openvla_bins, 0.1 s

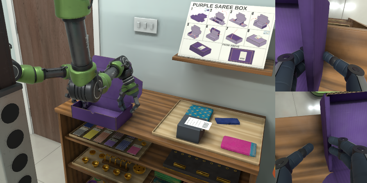R -51 90 1341, -13 88 45, -89 -30 35, 30, tips 0 -24 145, 12 23 147, -12 23 147. L -314 88 1479, 25 88 41, -86 1 51, 4, tips 0 10 143, 12 -11 144, -12 -11 145. Base. Camera 715, 3 -91 -41

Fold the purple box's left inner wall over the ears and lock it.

133 120 123 133 129 126 87 128 121 128 128 136 127 128 136 128 134 128 128 128 128 128 0 128 127 127 128 129 128 128 128 128 128 128 128
